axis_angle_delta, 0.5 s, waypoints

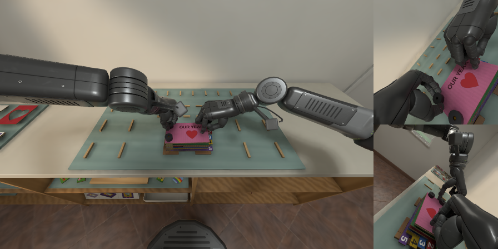R 463 -56 77, -1 35 -94, -1 94 35, 0, tips 21 44 80, 17 47 124, 6 43 74, -10 40 66, -22 39 60. L 489 62 82, 0 1 -100, -93 38 1, 19, tips 16 -29 124, 24 -63 125, 7 -64 125, -10 -41 61, -21 -40 55. Base. Head 0 36. Camera 190 1 419, 66 0 -75, 0 -100 0

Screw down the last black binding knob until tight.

right position: 0.0 -0.1 -0.5; rotation: -0.98 0.18 0.02 0.4; thumb: 0.0 0.0 0.0; index: -0.1 0.5 0.1; middle: 0.0 0.0 0.1; little: 0.0 0.0 0.0
left position: 0.1 0.0 0.0; rotation: -0.01 0.00 -1.00 47.1; gripper: 0.5; thumb: -0.1 -1.1 -0.3; index: -0.1 0.6 -0.2; middle: 0.0 0.5 -0.2; ring: 0.0 0.0 -0.3; little: 0.0 -0.1 -0.2
base: 0.0 0.0 0.0
